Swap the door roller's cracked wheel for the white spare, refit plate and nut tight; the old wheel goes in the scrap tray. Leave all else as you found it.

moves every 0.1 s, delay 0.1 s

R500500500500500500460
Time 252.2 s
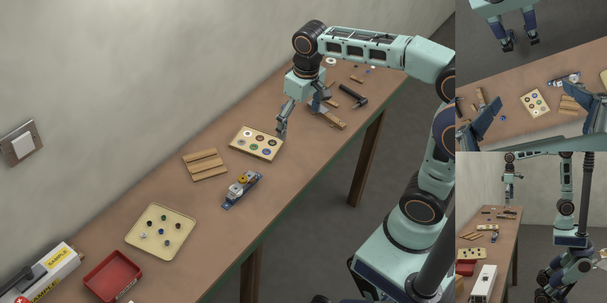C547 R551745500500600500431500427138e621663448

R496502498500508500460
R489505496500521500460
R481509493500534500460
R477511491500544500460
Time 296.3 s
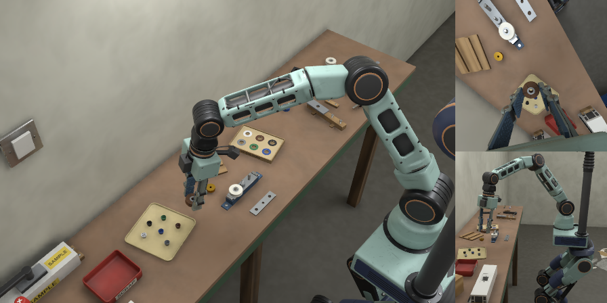C547 R478769453482598497544505410039e577681469

R458500464497512506500
R459500464496511506500
R458500464496511506500
R459500465496511506500
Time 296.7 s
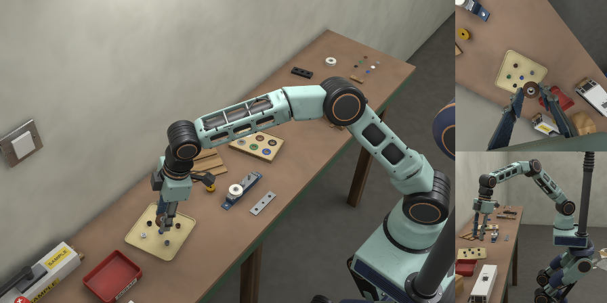C547 R460769436475597496527503404039e564689461

R458499463496511506500
R458499464496511507500
R459501465495511506500
R464508469495510506500
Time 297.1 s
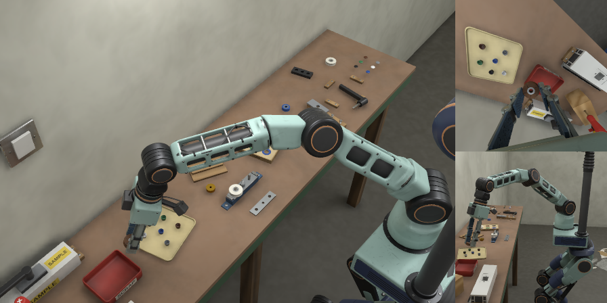C547 R442769420467594495510498400039e552701449

R470517474497508505500
R482521485498504503500
R493522496
R499513502
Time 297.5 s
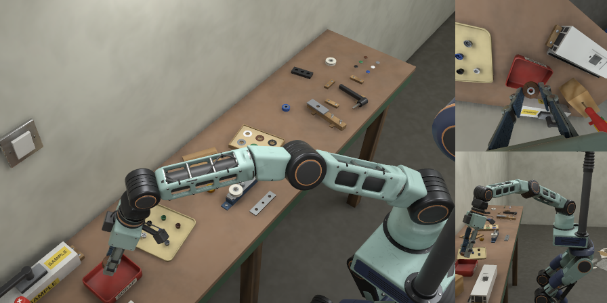C547 R432776411462592494500494400039e544715438

R501504501
hold
hold
R500511500
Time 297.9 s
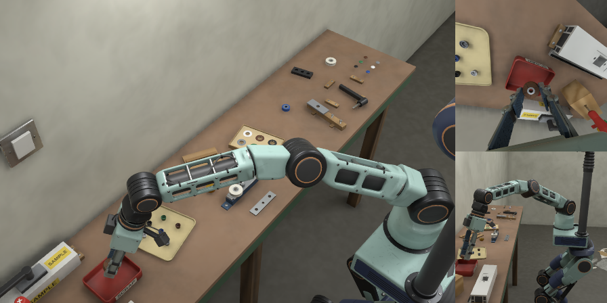C547 R432778411462592494500493400039e544715439

R500521499
R500526499
R500522500
R500517501
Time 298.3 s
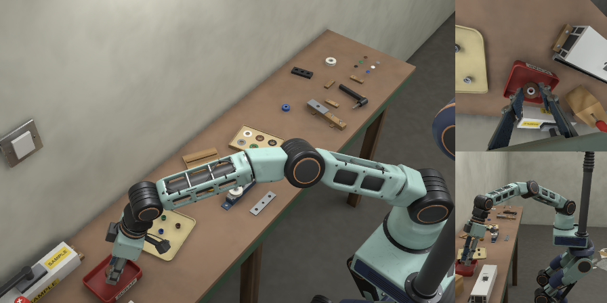C547 R432787411462592494500493400039e543716440

R500511501
R500506500
hold
hold
